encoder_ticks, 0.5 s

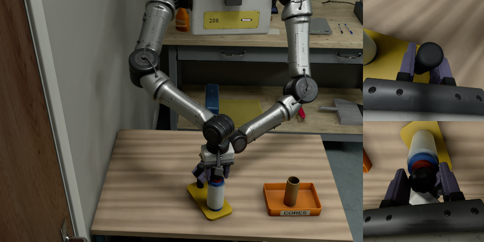R joints 71 18 -92 66 -104 76 -137, 611 -99 1025, 1 0 -100, 12 -99 0, 47. L joints 36 6 -74 69 -152 19 11, 514 -144 926, 46 -73 -51, -84 -53 0, 24. Torso joints 549. Base. Camera 1683 -249 2004, -81 3 -58, 4 100 -1
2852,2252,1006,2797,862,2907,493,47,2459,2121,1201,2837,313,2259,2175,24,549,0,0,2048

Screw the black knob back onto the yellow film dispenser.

2865,2247,982,2791,882,2899,146,32,2459,2120,1202,2836,312,2263,2175,16,549,0,0,2048
